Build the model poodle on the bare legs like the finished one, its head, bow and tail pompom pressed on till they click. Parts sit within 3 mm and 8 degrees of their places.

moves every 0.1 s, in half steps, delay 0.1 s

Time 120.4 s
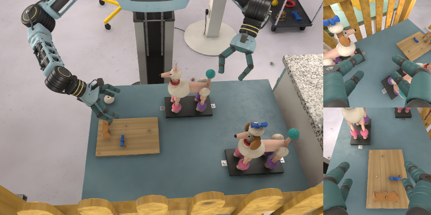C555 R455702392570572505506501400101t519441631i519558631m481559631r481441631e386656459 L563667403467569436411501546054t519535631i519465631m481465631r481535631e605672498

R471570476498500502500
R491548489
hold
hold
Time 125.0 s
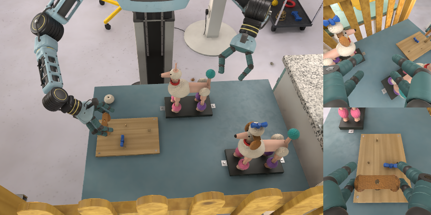C555 R450717386569572504506500400074t519455631i519545631m481548631r481452631e391660456 L563667403467569436411501546054t519535631i519465631m481465631r481535631e605672498

R567386536r500516500
R578392540m500483500r500517500
R587398545
R591406549m500482500r500518500
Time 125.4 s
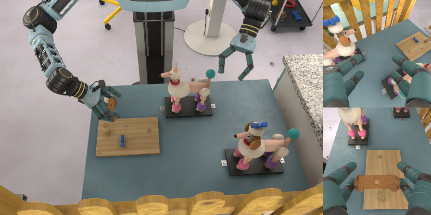C555 R460698391569572504506500400074t519455631i519545631m481548631r481452631e387655457 L563667403467569436411501546054t519535631i519465631m481465631r481535631e605672498

R595412550m500481500r500519500e509482479
R600418552e517484474
R604422553m500480500r500520500e526486466
R606426557
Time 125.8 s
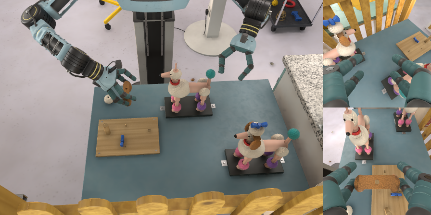C555 R476683399569572504506500400074t519455631i519545631m481548631r481452631e388652454 L563667403467569436411501546054t519535631i519465631m481465631r481535631e605672498

R608432556500500498500m500479499r500521499
R610436556
R612442558m500478499r500522499
R615450560m500477499r500523499
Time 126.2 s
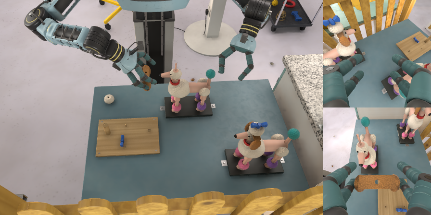C555 R494672408569572504506500400074t519455631i519545631m481548631r481452631e395651447 L563667403467569436411501546054t519535631i519465631m481465631r481535631e605672498

R608466558
R596488552m500476499r500524499
R574510541
R546530526m500475498r500525498
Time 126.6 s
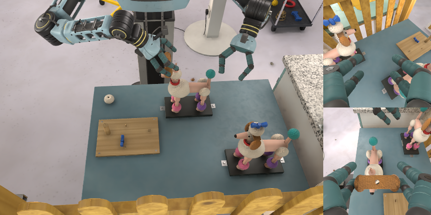C555 R512665417569572504506500400074t519455631i519545631m481548631r481452631e406650440 L563667403467569436411501546054t519535631i519465631m481465631r481535631e605672498

R522534515
R507524507m500474498r500526498
hold
Rm500473497r500527498
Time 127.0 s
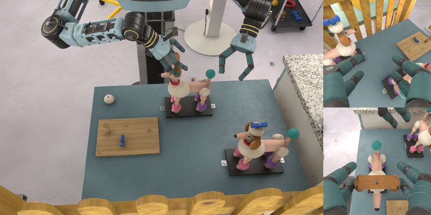C555 R519670420569572504506500400074t519455631i519545631m481548631r481452631e410652439 L563667403467569436411501546054t519535631i519465631m481465631r481535631e605672498

hold
Rm500472497r500528498
Rr500529498
hold
Rm500471497r500530497
R496500503
Rm500470497r500531497
hold
Rm500469497r500532497
